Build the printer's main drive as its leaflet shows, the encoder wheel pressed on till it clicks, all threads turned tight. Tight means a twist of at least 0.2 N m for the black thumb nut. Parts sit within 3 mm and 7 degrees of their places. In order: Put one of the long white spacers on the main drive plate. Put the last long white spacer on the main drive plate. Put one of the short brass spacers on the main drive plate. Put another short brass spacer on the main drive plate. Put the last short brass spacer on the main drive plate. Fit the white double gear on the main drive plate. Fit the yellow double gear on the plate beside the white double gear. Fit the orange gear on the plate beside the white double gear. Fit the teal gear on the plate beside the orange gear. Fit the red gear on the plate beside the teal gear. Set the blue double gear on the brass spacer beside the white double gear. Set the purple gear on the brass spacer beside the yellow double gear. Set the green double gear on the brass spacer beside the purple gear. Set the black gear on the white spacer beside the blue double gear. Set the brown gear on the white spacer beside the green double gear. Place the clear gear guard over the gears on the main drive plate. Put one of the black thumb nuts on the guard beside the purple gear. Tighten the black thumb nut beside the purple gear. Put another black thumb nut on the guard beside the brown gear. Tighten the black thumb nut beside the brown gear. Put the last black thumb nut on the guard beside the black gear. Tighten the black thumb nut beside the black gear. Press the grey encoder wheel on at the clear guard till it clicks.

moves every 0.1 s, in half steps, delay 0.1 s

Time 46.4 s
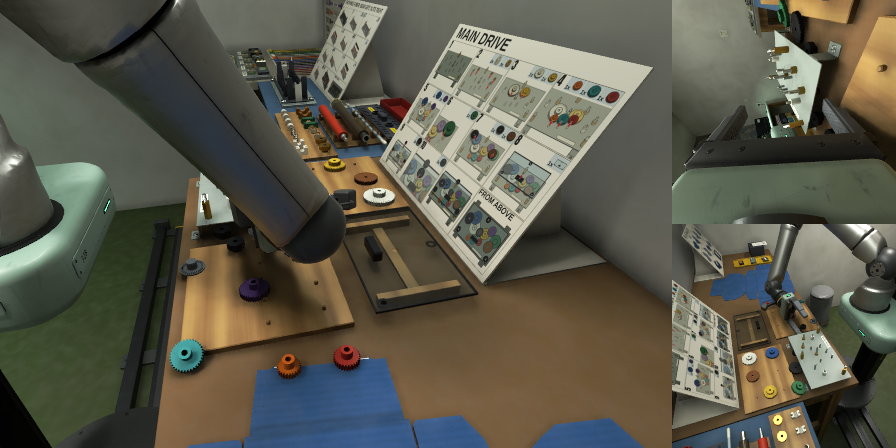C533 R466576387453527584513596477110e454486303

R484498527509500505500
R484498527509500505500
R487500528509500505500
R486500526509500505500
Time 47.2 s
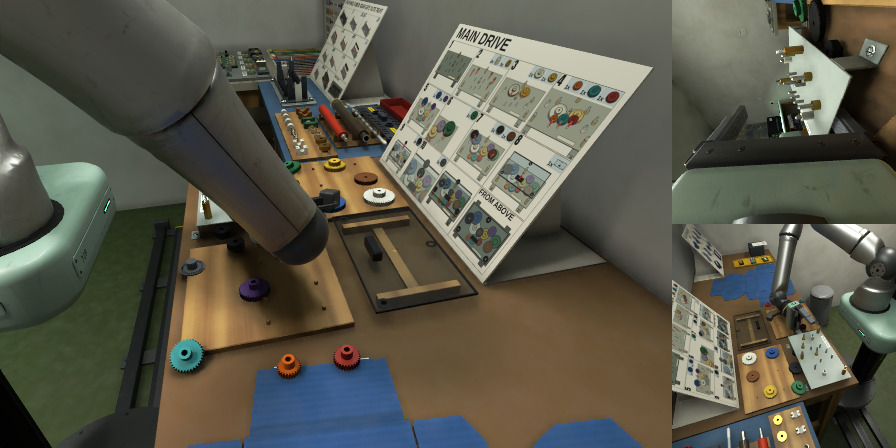C533 R460576398452514586507599488110e459496301

R511506482494502496500
R513506476491502495500
R514506474490500493500
R515506475489500494500
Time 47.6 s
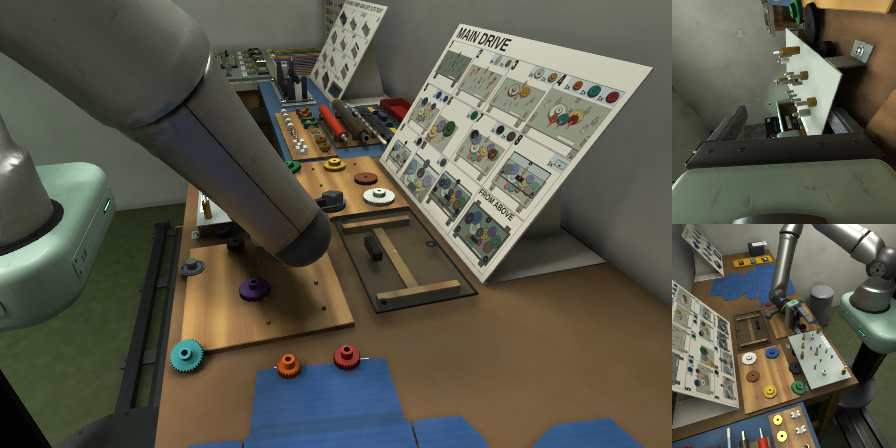C533 R462576395453517586508599485109e458493301

R514506474489500494500
R513506476489500494500
R512506479491500495500
R509504487494500496500
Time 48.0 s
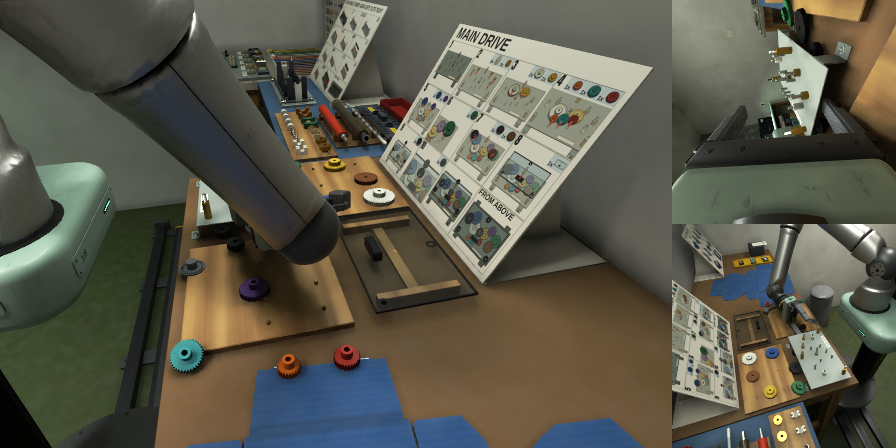C533 R465577390453524585512597479109e455489302

hold
hold
R501504497
R501502497
R501494497
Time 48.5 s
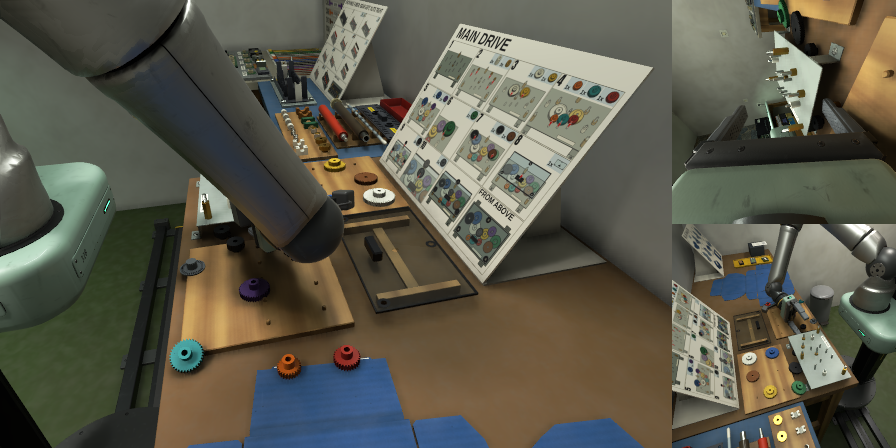C533 R466577389453527584513596477109e455487302

R501486497
R505476491
R508470485497498499500
R507464486488484493500
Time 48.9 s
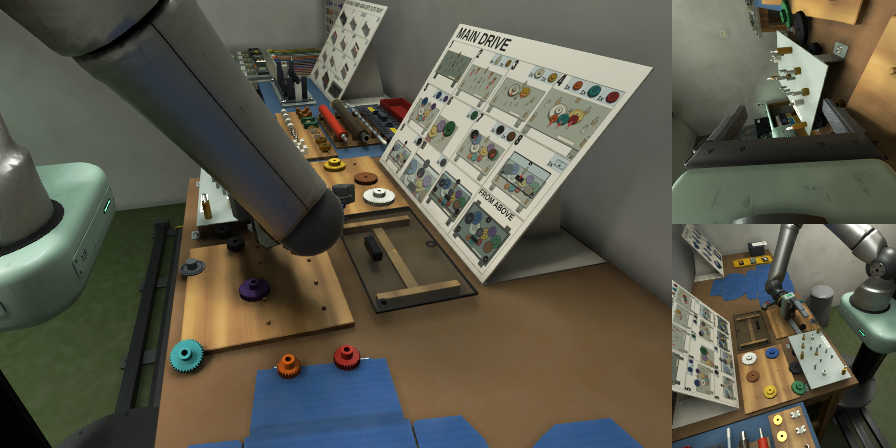C533 R466574388454527584513596476110e453485303

R505466491474470483500
R504486494468460475500
R502506490466454470500
R502520490466450465500
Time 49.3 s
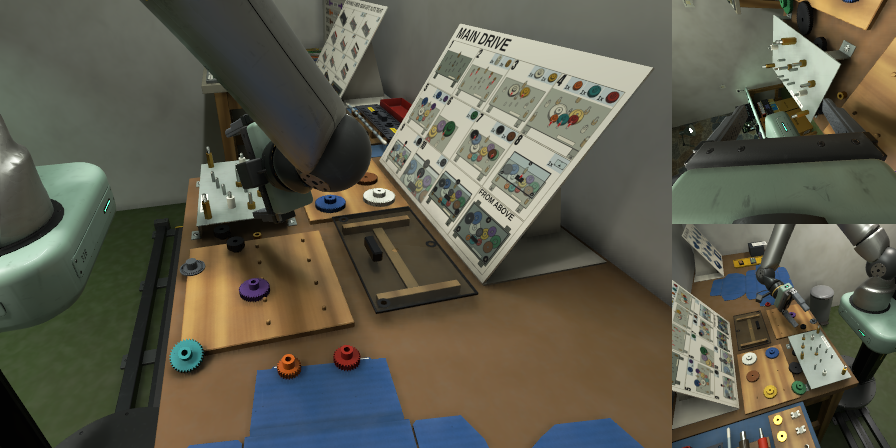C533 R467568385443546568530589465110e451472314

R503526492469450462460
R505528491474452459460
R504528489478452457460
R502526490481452456460
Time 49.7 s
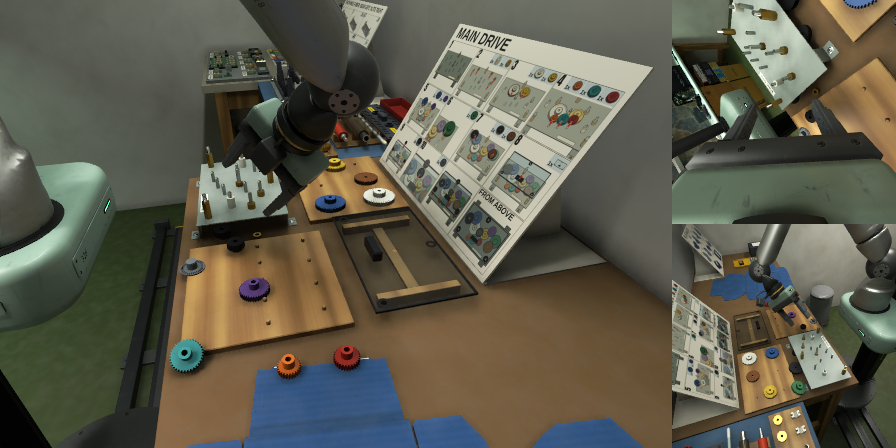C533 R468573383442575531567566466070e451462331

R502526490485452454463
R504528489491452451500
R504528489495452452500
R504526489499454454500
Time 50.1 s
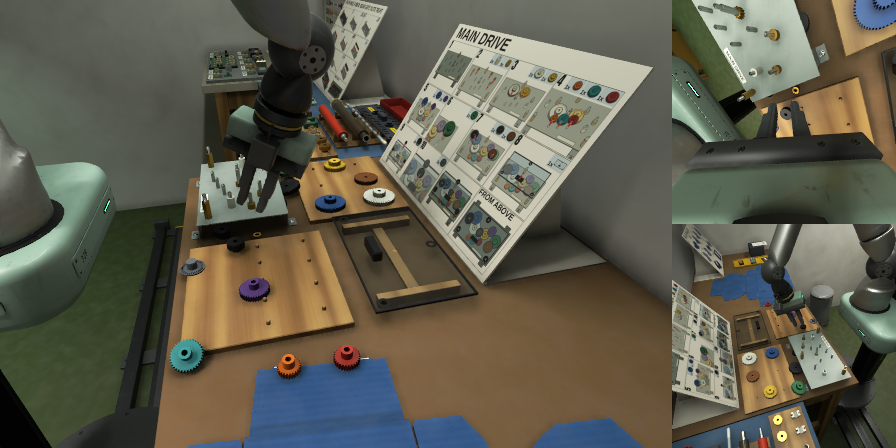C533 R469579381466594504594534491019e444454342

R503522492503460459500
R502516495503470470500
R501510497502482481500
R501504497502492490500
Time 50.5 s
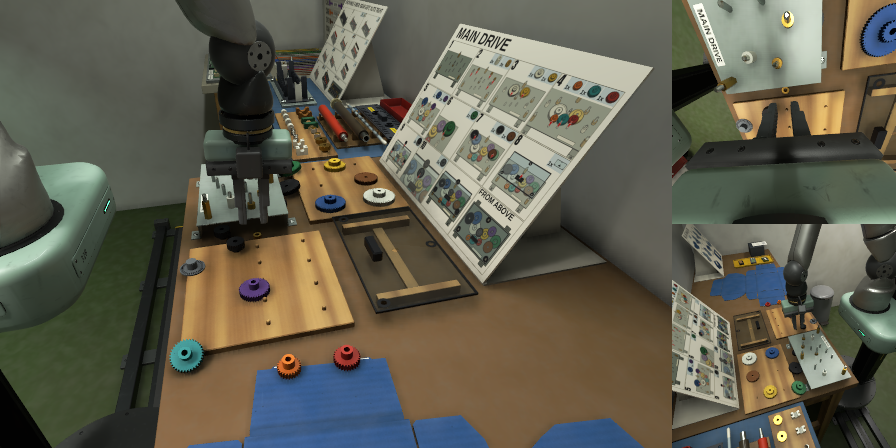C533 R470583379493600499598507518019e436448348

hold
R500500500
hold
hold
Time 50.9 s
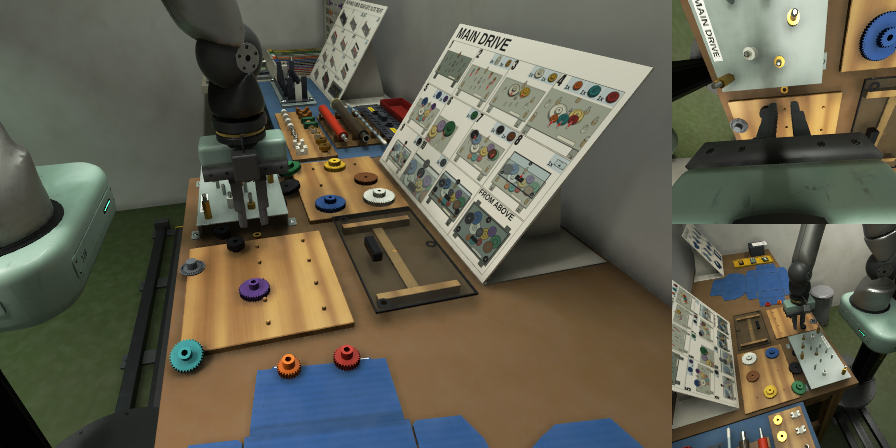C533 R470584379500600500597500524019e435448348

Re495504494
R502498499e487508491
Re475512494
Re470516497
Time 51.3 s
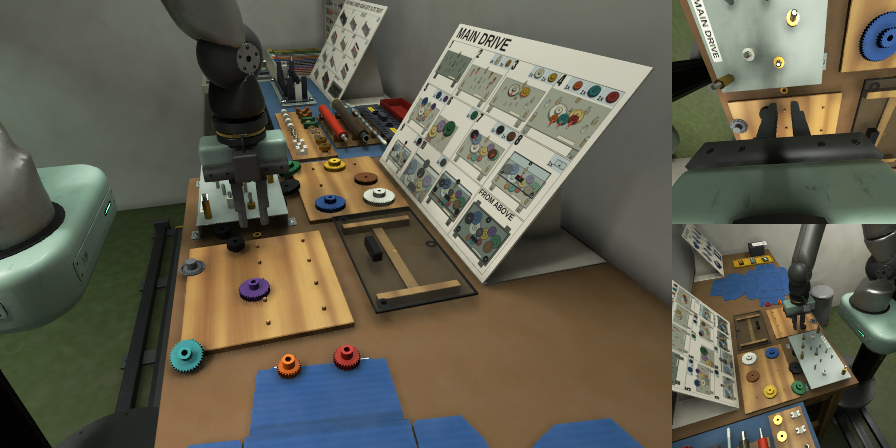C533 R470584379500600500597500524019e433449347

Re466520498
Re465520501
R498500501e468518502
R498502501e475516503
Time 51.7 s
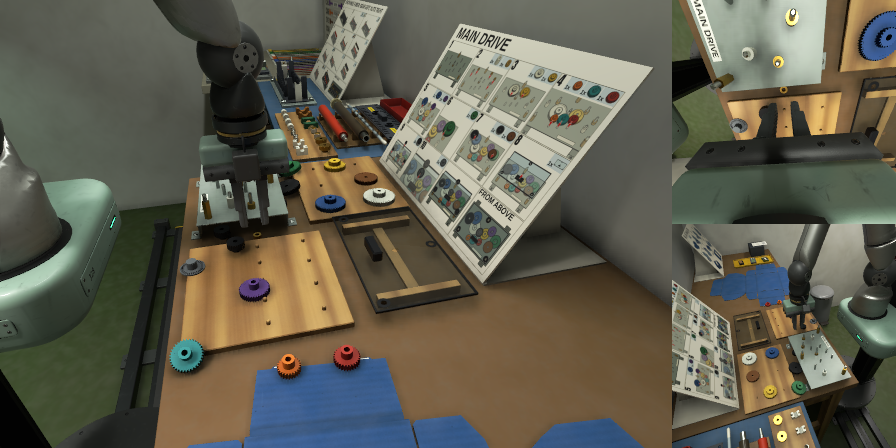C533 R470584379500600500597500524019e426453347

Re484512503
hold
hold
hold
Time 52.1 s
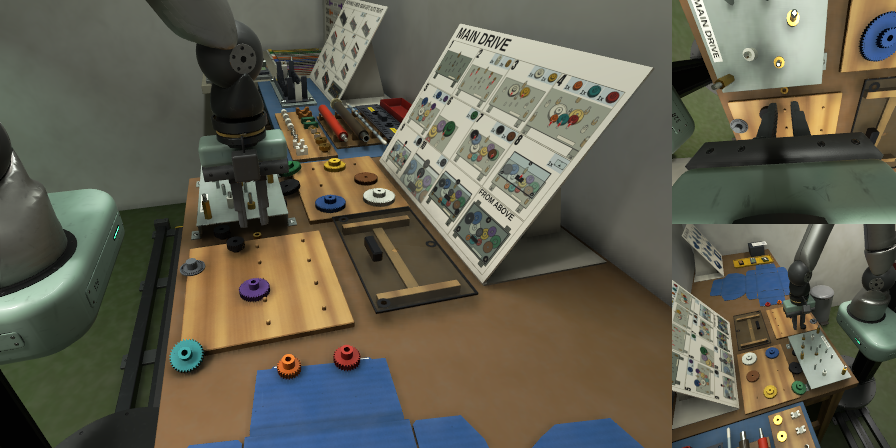C533 R470584379500600500597500524019e422455348

hold
R500500500
Re488506503
R500498500e478512506
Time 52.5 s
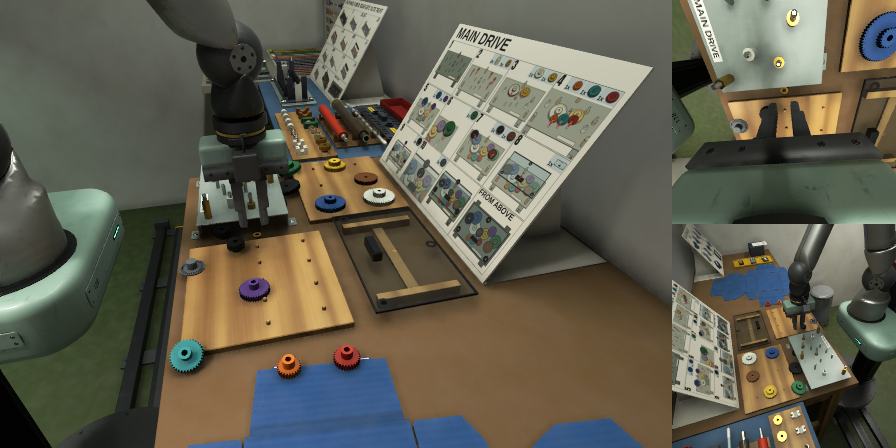C533 R470584379500600500597500524019e422455348

R500498500e470516507
Re466520512
Re463524515
Re464524517
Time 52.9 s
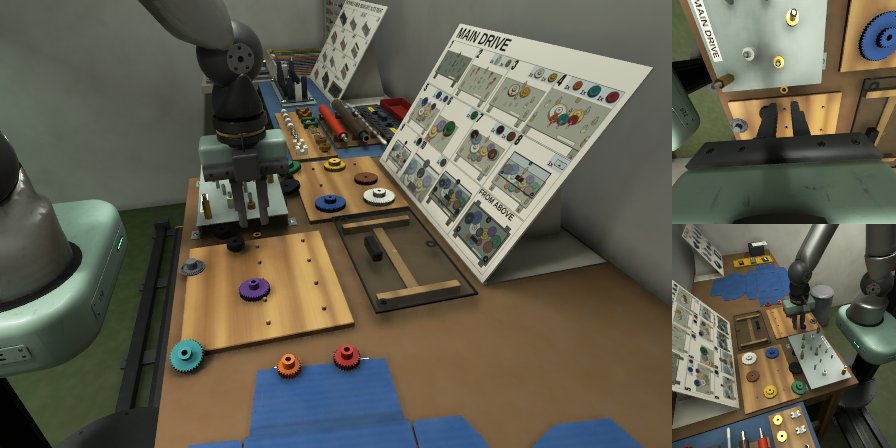C533 R470584379500600500597500524019e416458349

R500502500e468522517
R500502500e476518515
Re486512509
hold
